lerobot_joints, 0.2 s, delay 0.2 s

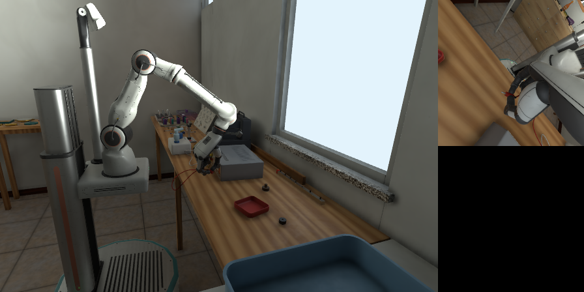R joints 12 19 108 -34 94 122, 476 -115 874, 16 19 -97, -94 -28 -21, 0, tips 24 53 153, 28 79 156, 9 64 89, -14 61 79, -31 59 72. Torso joints 462. Base. Camera 240 -1221 1358, 23 93 -30, 97 -24 2
{"j1.pos": 12.3, "j2.pos": 19.2, "j3.pos": 107.8, "j4.pos": -34.2, "j5.pos": 93.8, "j6.pos": 122.3, "grip.pos": 0, "thumb_x.pos": 24.3, "thumb_y.pos": 53.2, "thumb_z.pos": 153.4, "index_x.pos": 27.9, "index_y.pos": 79.1, "index_z.pos": 156.1, "middle_x.pos": 9.3, "middle_y.pos": 63.9, "middle_z.pos": 88.8, "ring_x.pos": -14.2, "ring_y.pos": 60.8, "ring_z.pos": 79.4, "little_x.pos": -31.0, "little_y.pos": 59.2, "little_z.pos": 71.9, "t1.pos": 462.3, "forward.pos": 0.0, "left.pos": 0.0, "turn_left.pos": 0.0}

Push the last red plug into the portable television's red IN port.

{"j1.pos": 5.6, "j2.pos": 9.3, "j3.pos": 115.0, "j4.pos": -25.8, "j5.pos": 92.4, "j6.pos": 118.0, "grip.pos": 0, "thumb_x.pos": 26.5, "thumb_y.pos": 67.3, "thumb_z.pos": 147.4, "index_x.pos": 29.1, "index_y.pos": 65.1, "index_z.pos": 148.4, "middle_x.pos": 9.3, "middle_y.pos": 63.9, "middle_z.pos": 88.7, "ring_x.pos": -14.5, "ring_y.pos": 61.3, "ring_z.pos": 79.1, "little_x.pos": -30.4, "little_y.pos": 59.2, "little_z.pos": 71.9, "t1.pos": 462.3, "forward.pos": 0.0, "left.pos": 0.0, "turn_left.pos": 0.0}
